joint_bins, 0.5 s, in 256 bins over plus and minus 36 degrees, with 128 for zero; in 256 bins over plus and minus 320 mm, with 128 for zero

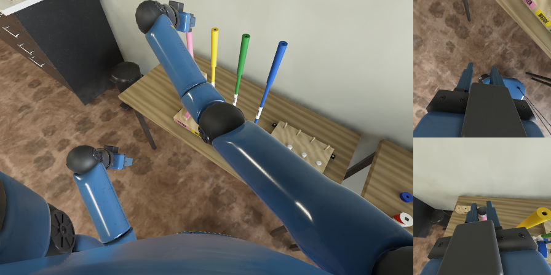R joints -39 67 45 -49 -73 52, 778 148 493, 85 -23 -47, -26 -97 0, 22. L joints 33 -13 134 13 -100 -28, 379 350 188, 41 0 -91, 0 -100 0, 40. Torso joints 641. Base. Camera 99 8 872, 52 6 -85, 11 -99 0

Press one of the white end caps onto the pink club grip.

128 128 128 128 128 128 113 128 128 128 128 128 128 109 128 128 128 128
